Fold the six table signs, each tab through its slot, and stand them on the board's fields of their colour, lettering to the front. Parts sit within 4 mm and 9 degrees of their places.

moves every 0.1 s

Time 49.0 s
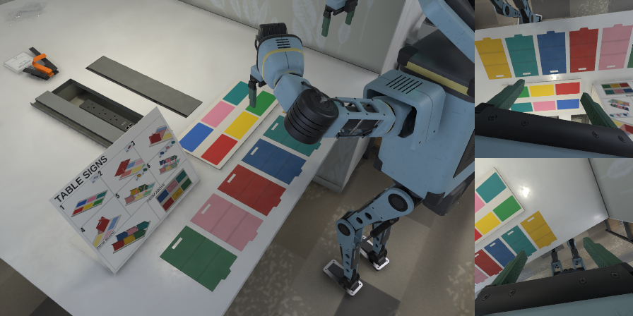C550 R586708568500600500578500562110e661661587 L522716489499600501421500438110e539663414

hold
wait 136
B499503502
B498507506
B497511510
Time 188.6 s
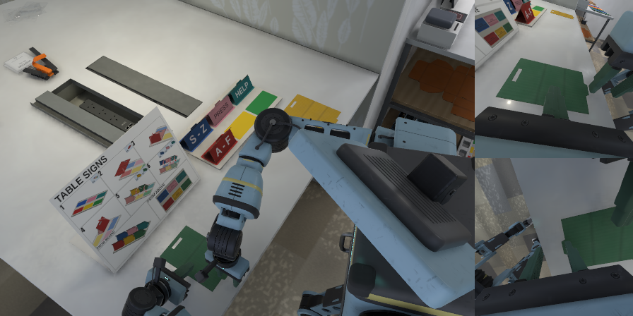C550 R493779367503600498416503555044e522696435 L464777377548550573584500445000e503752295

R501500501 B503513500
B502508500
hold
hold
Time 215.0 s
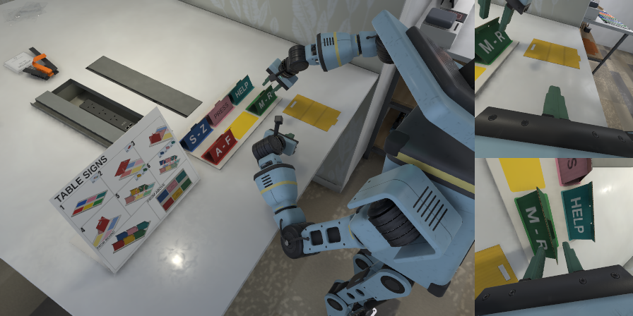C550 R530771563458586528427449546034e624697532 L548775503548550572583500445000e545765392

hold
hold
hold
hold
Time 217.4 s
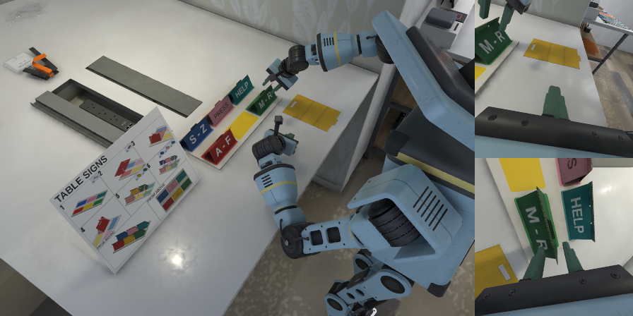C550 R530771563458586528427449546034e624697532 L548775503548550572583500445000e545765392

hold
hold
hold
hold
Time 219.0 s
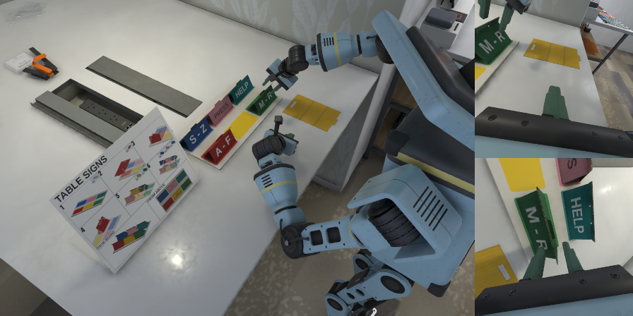C550 R530771563458586528427449546034e624697532 L548775503548550572583500445000e545765392

hold
R500498500500500500510 L501500501
R501484499499500498500e499488500 L503501505
R504472497497500495500e500481500 L507501510
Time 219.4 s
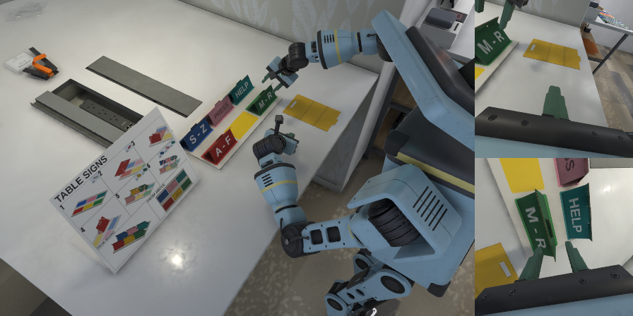C550 R530766562460587527426451547044e624695532 L549775505548550572583500445000e545765393

R516475489495500493500e510479505 L510501514
R532491480494500492500e521482511 L511502517
R542503475494500492500e527485514 L511502518
R545511472494501491500e527489512 L511501518
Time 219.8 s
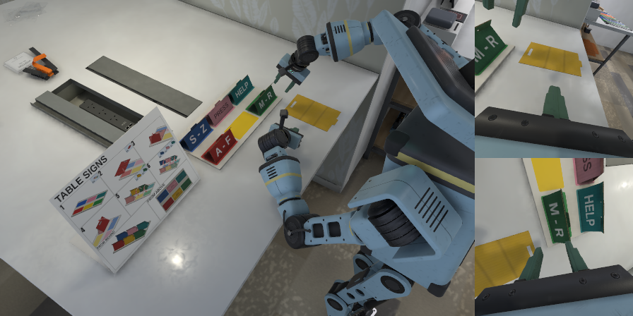C550 R541762555468593521422462550044e632687536 L553775511548550572583500445000e548763399

R546517470494501491500e525494511 L511503517
R546517470494500491500e524496510 L511501518
R547517470494500491500e523497509 L511502517500499500500
R547517470494500491500e522499507 L512502517
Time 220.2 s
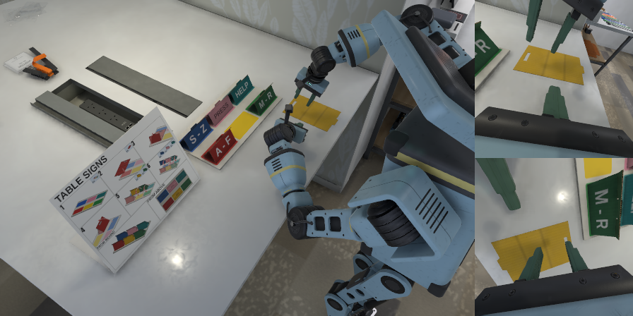C550 R561769542481597513418477553044e643685540 L558776519548550572584500445000e550762405

R547516470494500491500e521500506 L512502517
R547516470493500491500e520501505 L511501518
R547518470493500490500e518503505 L511503518
R545516471494500491500e519509506 L511501517
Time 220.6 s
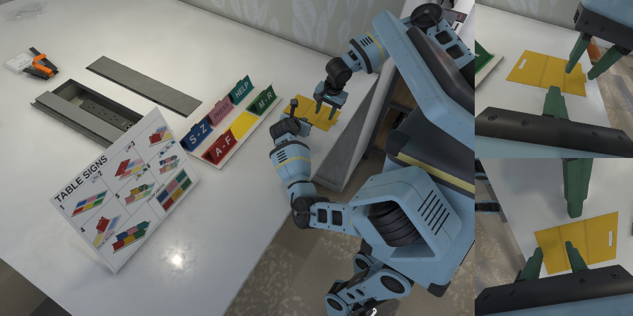C550 R581776529494600504416493554044e651685543 L563777526547550572584500445000e554759412

R539513475495501492500e519514506 L509502514
R531511481496501494500 L507502511
R516505490498500497500 L504500506
R505502496
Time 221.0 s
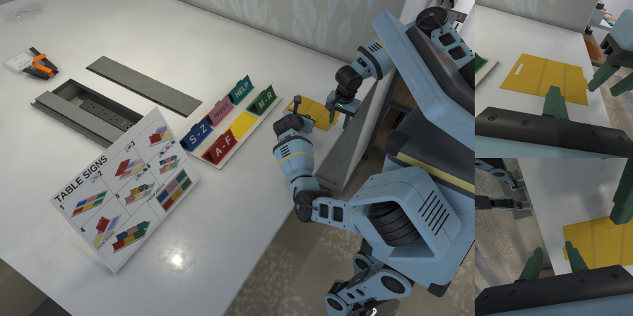C550 R595780521502600499416503555044e658689545 L566778531547550573584500445000e556757416

hold
hold
hold
hold
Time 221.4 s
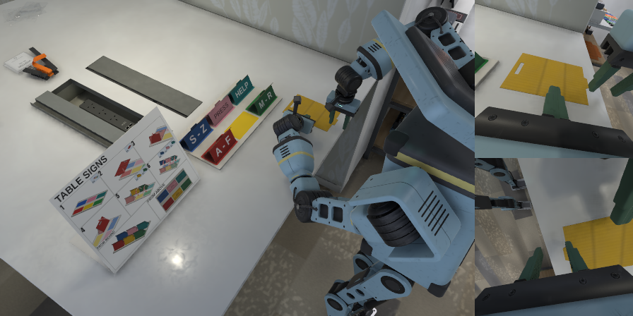C550 R594780521502600498416503555044e658689544 L566778531547550573584500445000e556757416

L500499501
hold
hold
hold
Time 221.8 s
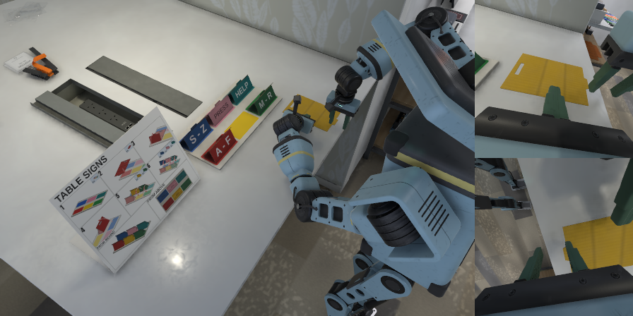C550 R594780521502600498416503555044e658689544 L566778531547550573584500445000e556757416

L501499500
hold
L500500500
hold
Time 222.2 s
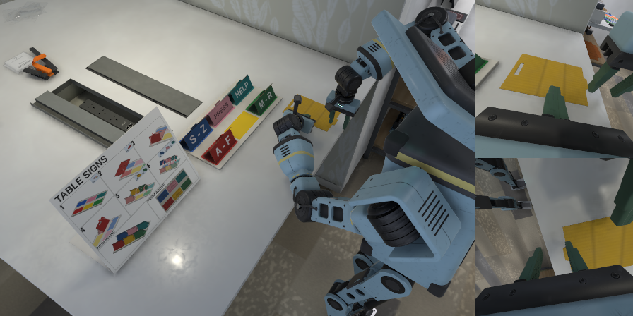C550 R594780521502600498416503555044e658689544 L566777531547550573584500445000e556757416

hold
hold
hold
R507509495 L501509508
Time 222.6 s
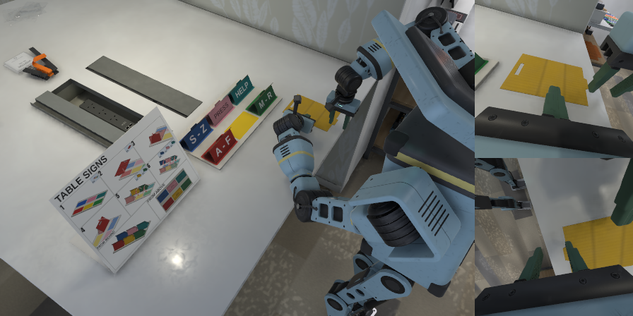C550 R595780521502600499416503555044e658689544 L566778532547550573584500445000e556757416

R512517490 L502517514
R510518493 L502519511
R501511500 L500517503500499500500
R490505506 L499511499
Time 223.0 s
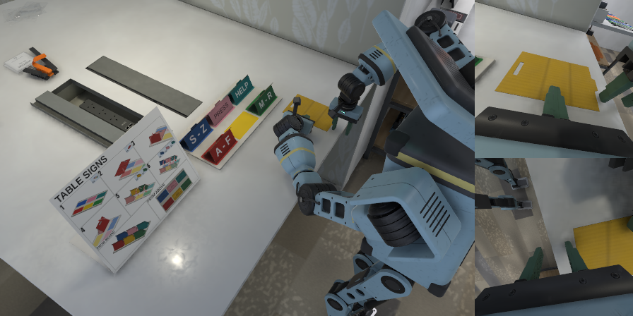C550 R598786518502600498416503555044e658692545 L567783536547549573584501445000e558755420

R482503511 L499512498
R484503510 L498514499
R491502507 L498516499
R493496505
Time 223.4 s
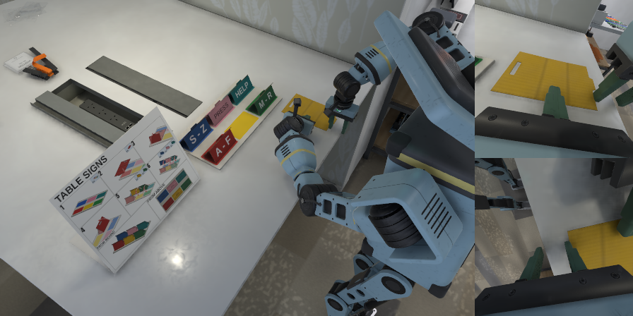C550 R595786520503600498416504555043e655693544 L567783536547547574584501446000e559755420

R492488506 L498517498
R489479507500500501500
R486475509e499485498
R482476512
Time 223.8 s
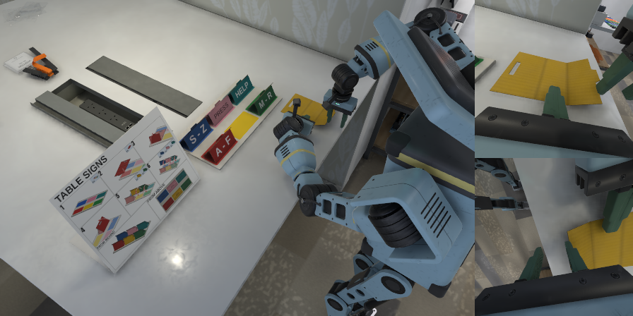C550 R592779522504600497416505555043e655689544 L567783536547546575584501446000e559755420

R477481516
R468494522500499501500
R462503527500498500500
R469493521
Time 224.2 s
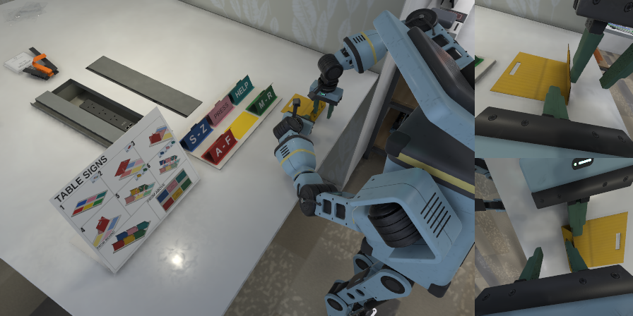C550 R578775531504600497415504553044e648689542 L567783536547546575584501446000e559755420

R480480514501499501540
R478485519501500501540e486494495
R470502528501500501540e475505492
R465516532500500501540e468517490 L503518495495499502500
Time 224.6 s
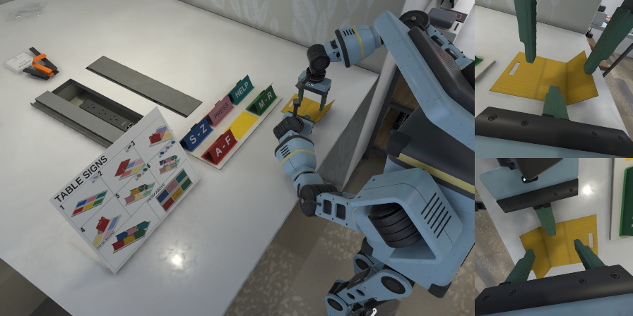C550 R568772540502600499415503553085e640689540 L567783536547547575584501446000e559755420

R467524531500500500533e467524487 L506519493495498502500
R477530523e472526487 L506519493
R487531513e482523490
R494524506e492515494
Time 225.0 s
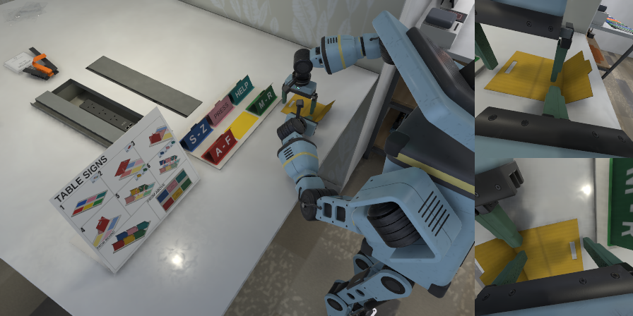C550 R559784548503600498415503553110e628700535 L569783535546547576585501448000e560758418

R500515502
R508506496
R516503491
R514503492
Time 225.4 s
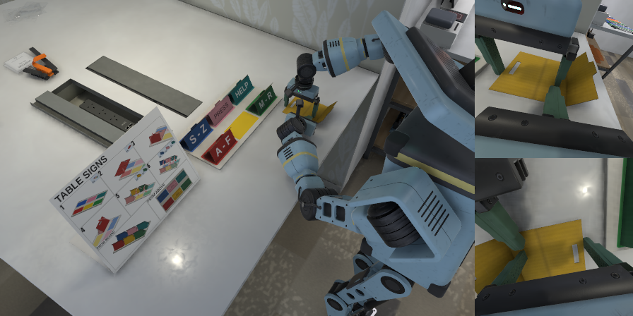C550 R562786546501600500415501553110e631700536 L569783535546547576585501448000e560757418

R508501495
R505495497
R505486497
R509473494496499495500e504483502
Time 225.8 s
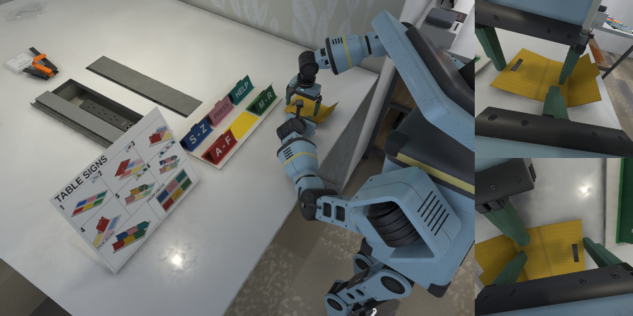C550 R563783546501600500415501553110e633698537 L569783535546547576585501448000e560758418

R515464490494499492500e505478502
R521465486495500492500
R525474485496500494500 L500518496
R523493491498502497500 L500515496
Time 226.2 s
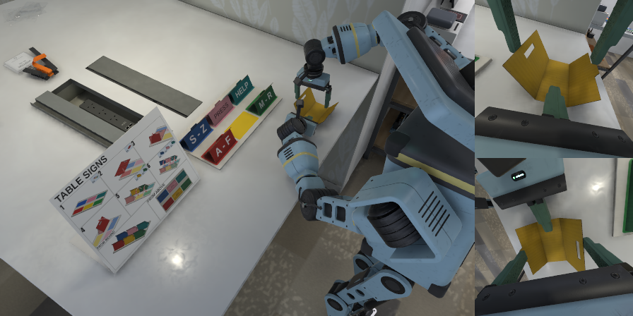C550 R572768540510599494416512553110e638690539 L569783534546547575585501447000e560757418

R519509497499504499500 L499513497
R511512500500503500500 L499512498496500501500
hold
hold
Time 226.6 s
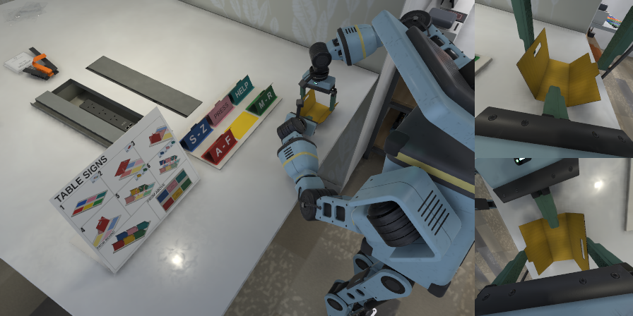C550 R576772540510599494418511556110e643690541 L569783535546548575585501448000e560758418

hold
hold
hold
R499503501
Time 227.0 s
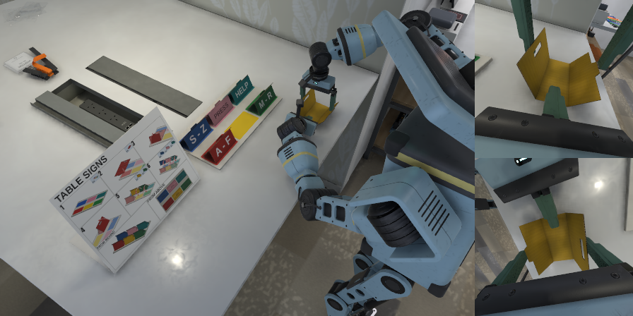C550 R576771540510599494418512556110e643690541 L569783534546548575585501448000e560758418

hold
hold
hold
hold
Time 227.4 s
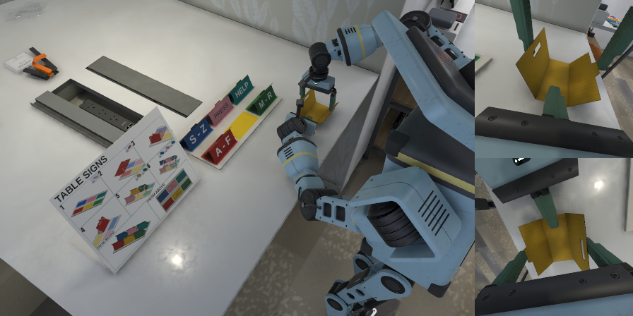C550 R575772540510599494418512556110e642690541 L569783534546548575585501448000e560758418

hold
hold
hold
hold
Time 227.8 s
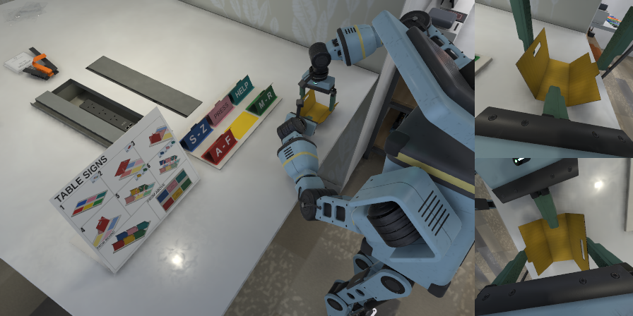C550 R575772540510599494418512556110e642690541 L569783534546548575585501448000e560758418

hold
hold
hold
hold
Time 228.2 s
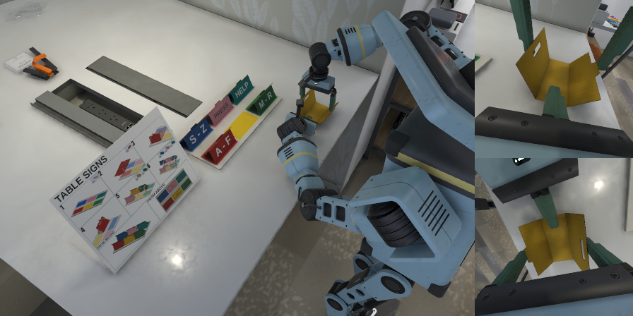C550 R575772540510599494418512556110e642690541 L569783534546548575585501448000e560758418

hold
hold
hold
hold
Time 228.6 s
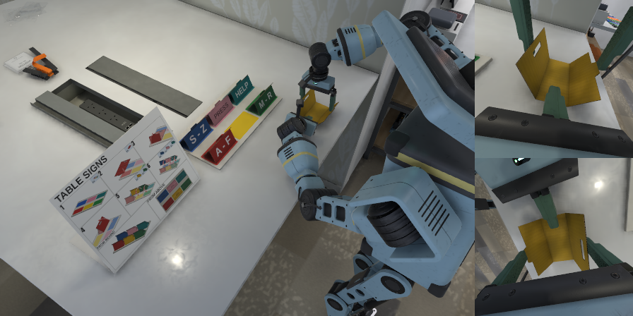C550 R575772540510599494418512556110e642690541 L569783534546548575585501448000e560758418

hold
hold
hold
R500501501
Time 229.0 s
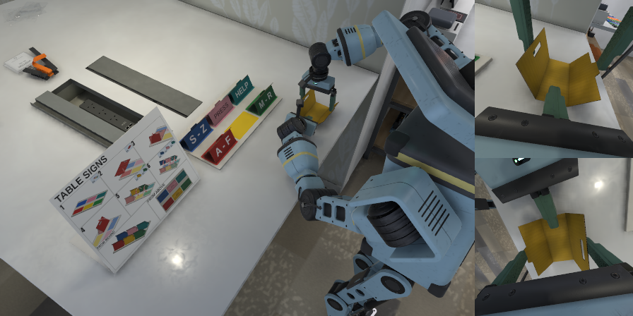C550 R575772540510599494418512556110e642690541 L569783534546548575585501448000e560758418

hold
hold
hold
hold
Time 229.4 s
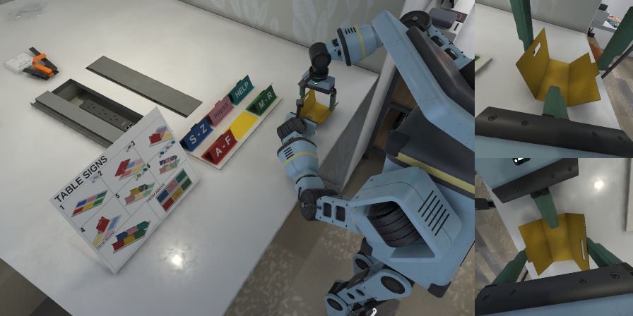C550 R575772540510599494418512556110e642690541 L569783534546548575585501448000e560758418

hold
hold
hold
hold
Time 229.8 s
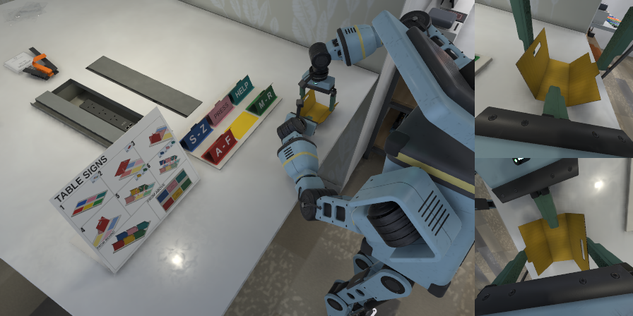C550 R575772540510599494418512556110e642690541 L569783534546548575585501448000e560758418

hold
hold
hold
R515505504499500499500 L500512496497502501500
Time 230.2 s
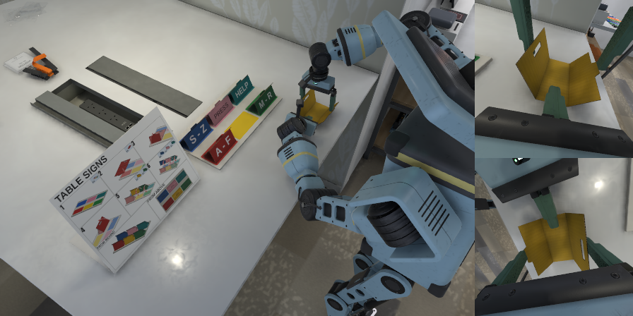C550 R576772540510599493418512556110e642690541 L569783534546548575585501447000e560758418

R531508507e526498508 L500512495497504501500
R537514513502500503500e536498509
R528515515506500508460
R508509515509500512460
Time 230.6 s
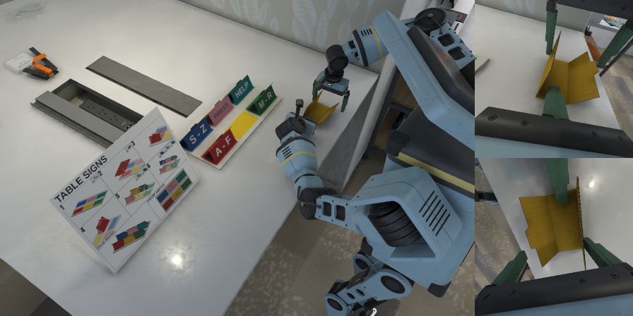C550 R589777545502600499417502556110e656690544 L569783534548548573583501445000e559757418

R490505513510500514460
R482502513510500515500
R483501513510500515500
R490500509510500515500
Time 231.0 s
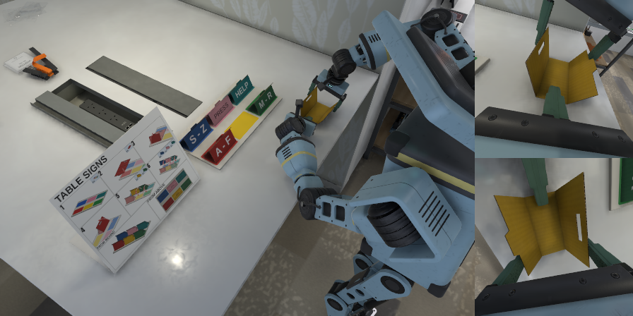C550 R582777550480597514420475554100e662691545 L569783534548548573583501445000e559757418

R497501504511500515490
R499501501511500516460
R500501500510500515460
R500501500506500510490
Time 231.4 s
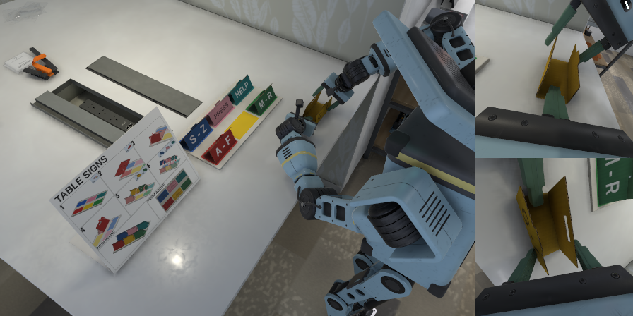C550 R582777549459587528428451549063e671694545 L569783534548548573583501445000e559757418

R500501501502500504490
R500501501501500501470
R501501500500500500490
R501500500500500500467
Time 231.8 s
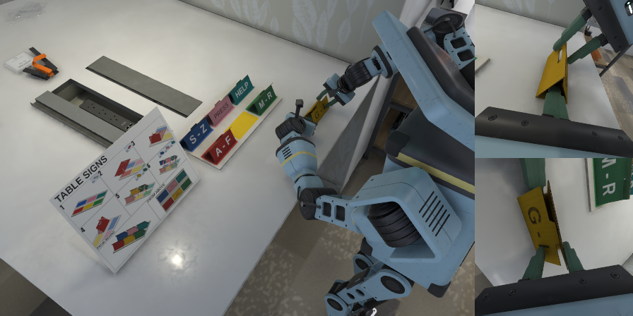C550 R583777549458586528429449548033e674695545 L569783534548548573583501445000e559757418

R500499501
hold
hold
hold
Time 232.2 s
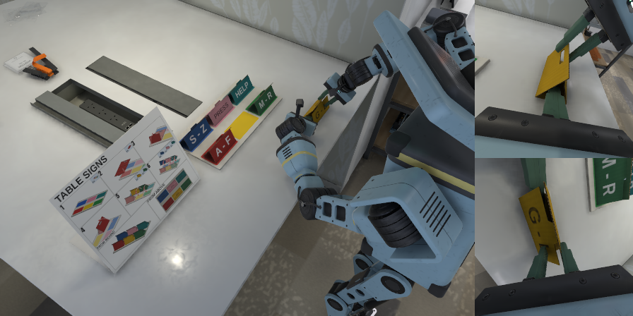C550 R583776549459587528428450549026e674694545 L569782534548548574583501445000e559757418

R498503502501500501500
hold
R498503502
hold
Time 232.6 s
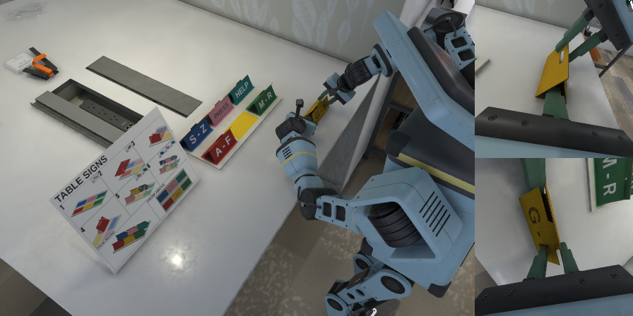C550 R583776549459587527428451549026e673694545 L569783534548547574583501445000e559757418

hold
hold
hold
R499502501501501502518
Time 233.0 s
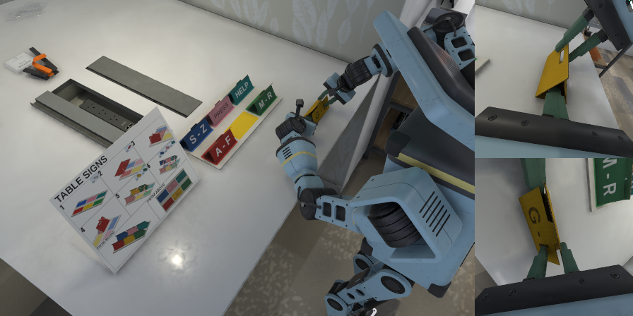C550 R583776549459587527428451549026e673694545 L569783534548547574583501445000e559757418

R499501500501501501500e500498500
R498502502499501498500e493495500
R495502503497500495500
R496502503497500496500
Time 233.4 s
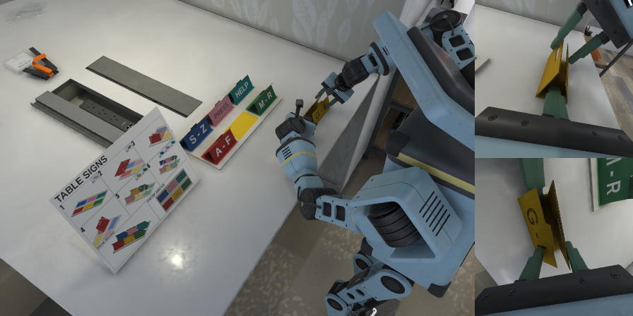C550 R582777549464590525426456551044e670692545 L569783534548548573583501445000e559757418

hold
hold
hold
hold
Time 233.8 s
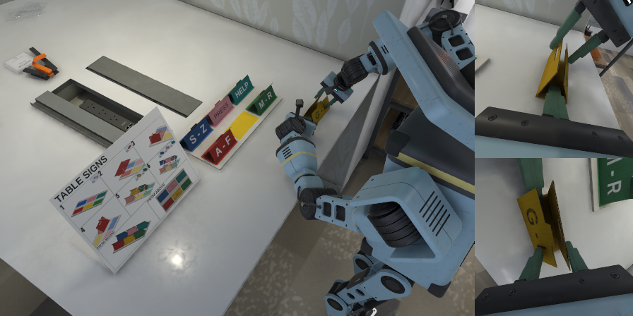C550 R582777549464590525426456551044e670692545 L569783534548548573583501445000e559757418

hold
hold
hold
R500502502500500500490
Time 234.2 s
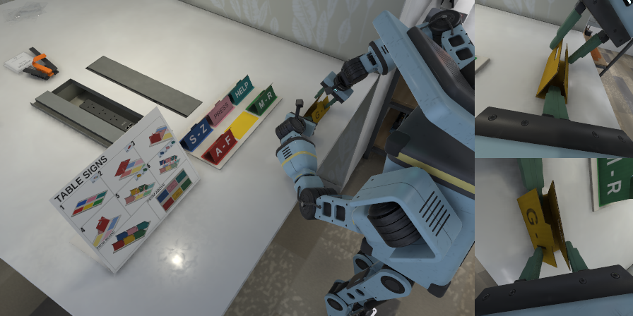C550 R582777549464590525426456551044e670692545 L569783534548548573583501445000e559757418

R500502502500501500490
R500502502502501503490
R500502501505500506494
R501502501504500505500
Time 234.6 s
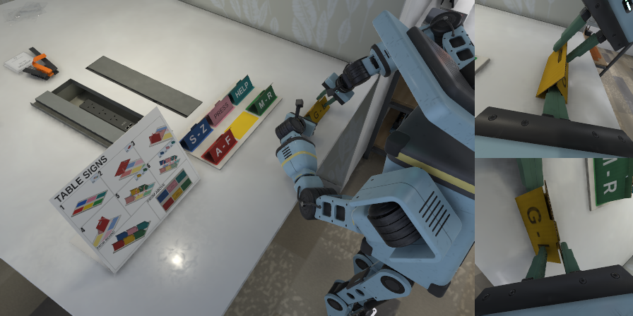C550 R582777549459587529429450549028e672694545 L569783534548548573583501445000e559757418

hold
R501501500
R502501500500500500489
R501501500
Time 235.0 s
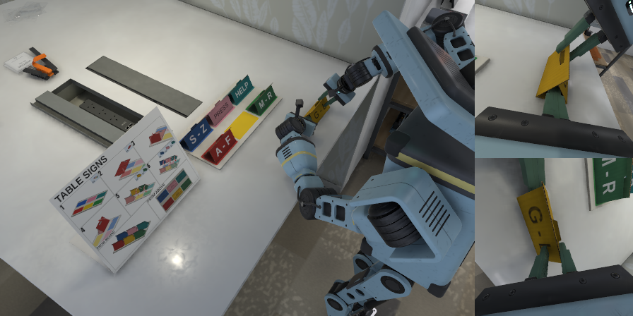C550 R583777549459586529429449549022e673694545 L569783534548548573583501445000e559757418

R500500501
hold
hold
R499496501500500501510
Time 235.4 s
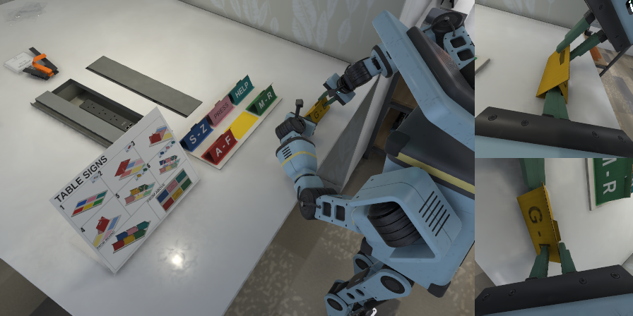C550 R583777549459587529429450550022e673694545 L569783534548548573583501445000e559757418

R499492501500500501492 L499511497
R499491501 L497504494
R498492501 L496498491
R498494501 L497497494
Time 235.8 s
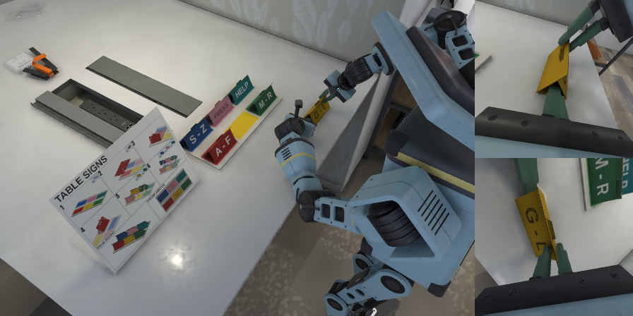C550 R582773550458586529430449549013e674693545 L568782531548550572583500445000e558758416

hold
R501501500
R501502500500500500487
hold
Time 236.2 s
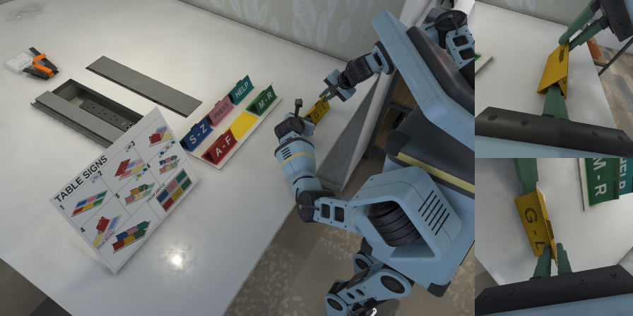C550 R582773550458586529430449549004e674692545 L568782531548550572583500445000e558758416

hold
hold
R500501500 L499500498
R500498500 L494498490
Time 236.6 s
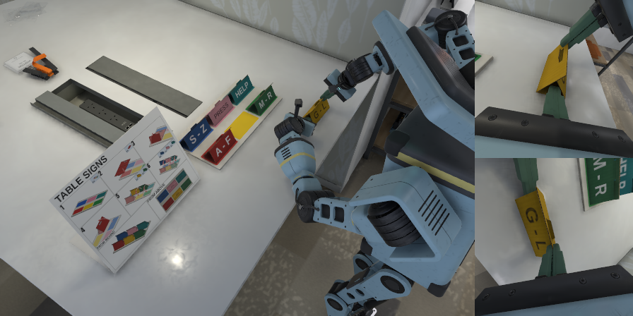C550 R582773550458586529430449549001e674692545 L567781531548550572583500445000e558758416

R499492500 L487495480
R497483498 L483488475
R492476495 L482483472e483507477
R478478489500499499500e479486500 L479488468e482508473
